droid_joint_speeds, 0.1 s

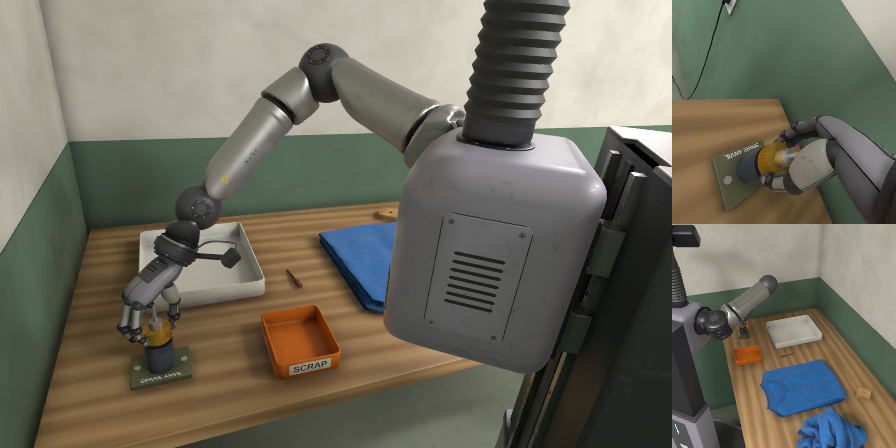R joints 114 26 37 104 131 11 150, 472 1 81, 0 0 -100, 38 92 0, 34, tips 10 13 104, 20 59 105, 6 61 105, -9 36 47. Torso joints 814. Base. Camera 68 414 526, 27 -86 -43, -94 -33 7

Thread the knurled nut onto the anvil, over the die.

[0.49, -1.11, -0.61, 0.40, 1.82, -0.93, 0.41, 0.76, 0.013, -0.003, 0.001, 0.001, 0.013, 0.001, 0.000, 0.000, 0.000, 0.000, 0.000, 0.000, -0.004, 0.000, 0.000, 0.00]
